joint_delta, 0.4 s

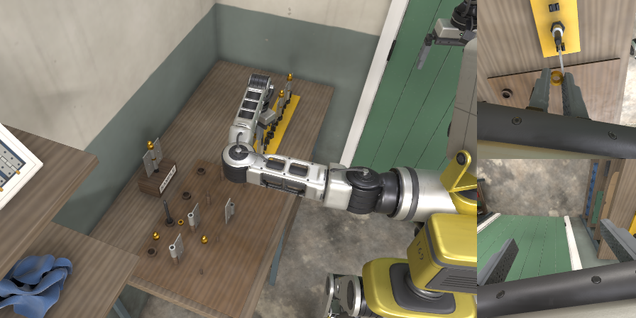R joints 151 -1 -126 60 -23 101 -134, 404 -4 477, 0 0 -100, 0 100 0, 110. L joints 78 82 -73 92 -92 95 -29, 394 486 167, 0 0 -100, -62 -78 0, 17. Torso joints 426. Base. Camera -503 453 1082, 65 7 -76, 11 -99 0

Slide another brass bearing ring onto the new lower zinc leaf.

R500501500500500500500500 L506423508446481515633483 B500500500
